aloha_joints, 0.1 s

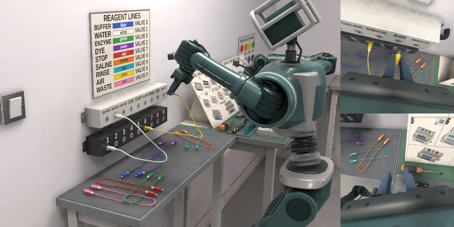R joints 78 109 -75 130 94 -55 2, 368 -396 1038, 54 20 -82, 34 -94 0, 30. L joints 116 1 -104 82 84 -75 82, 539 -71 1102, 55 -1 -83, -1 -100 0, 14. Torso joints 406. Base. Camera -285 1601 1516, 43 -86 -26, -90 -45 1
[2.017, 0.017, -1.815, 1.427, 1.465, -1.301, 1.436, 0.12, 1.368, 1.908, -1.309, 2.273, 1.647, -0.965, 0.036, 0.28, 0.406, 0.000, 0.000, 0.000]

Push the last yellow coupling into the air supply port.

[1.981, 0.015, -1.834, 1.412, 1.433, -1.272, 1.435, 0.00, 1.368, 1.910, -1.310, 2.273, 1.649, -0.964, 0.034, 0.28, 0.406, 0.000, 0.000, 0.000]
